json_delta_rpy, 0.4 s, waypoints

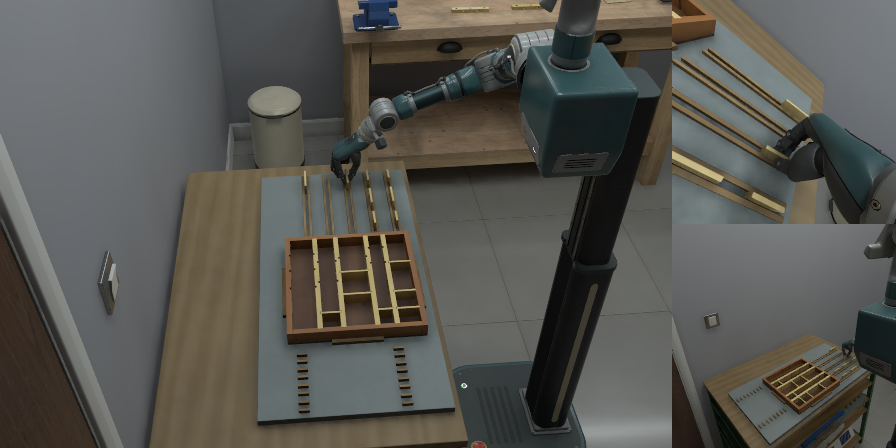R 468 -414 866, 1 1 -100, 100 0 1, 1, tips 15 38 125, 24 54 126, 7 55 125, -10 40 64, -21 39 58. Base. Camera 574 1251 2147, -3 -75 -66, -100 6 -2

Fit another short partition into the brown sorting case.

{"arm": {"position": {"x": 0.6, "y": 1.1, "z": 17.9}, "rotation": {"roll": -0.2, "pitch": 0.1, "yaw": 0.2}, "grip": 0.00, "thumb": {"thumb_x": 1.8, "thumb_y": 18.3, "thumb_z": -7.5}, "index": {"index_x": -2.3, "index_y": -11.1, "index_z": -4.4}, "middle": {"middle_x": -1.2, "middle_y": -7.6, "middle_z": -3.7}, "ring": {"ring_x": 0.1, "ring_y": -0.1, "ring_z": -4.2}, "little": {"little_x": 1.3, "little_y": 0.0, "little_z": -2.7}}}
